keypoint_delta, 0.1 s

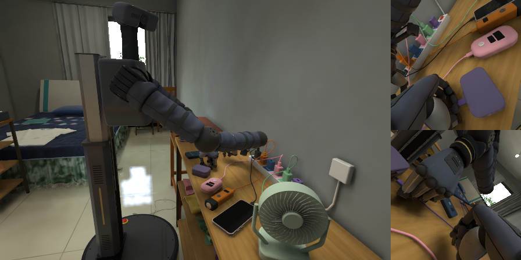R 171 408 953, -17 88 45, -79 -39 47, 0, tips 21 44 80, 17 48 125, 7 44 74, -10 40 66, -21 35 61. L 71 442 856, -10 99 4, -91 -11 39, 0, tips 16 -38 107, 19 -52 108, 7 -45 63, -10 -43 56, -22 -42 51. Base. Camera 442, 1 28 96, 100 -3 0

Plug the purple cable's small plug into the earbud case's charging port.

R500500500t500500500i500500500m500500500r500500500l500500500 L498500497496499502505500498t503493496i501507496m500500501r501500500l501501501 B500500500
